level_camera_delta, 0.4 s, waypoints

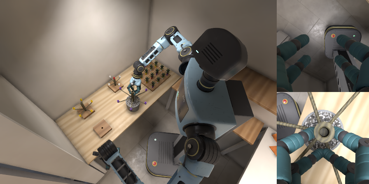R -30 990 660, -18 91 -38, -92 -2 38, 15, tips 19 -15 130, 19 17 131, -19 5 128, -19 -5 128. L -127 907 156, 0 100 0, 10 0 100, 39, tips 19 27 131, 19 -28 131, -19 -28 131, -19 28 131. Base. Camera 1201, 1 83 56, 100 -1 0

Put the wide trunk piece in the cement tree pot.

R501522500500500500485t500529484i500455465m500467472r500533472 L501500499500500500501t500500500i500500501m500500501r500500500
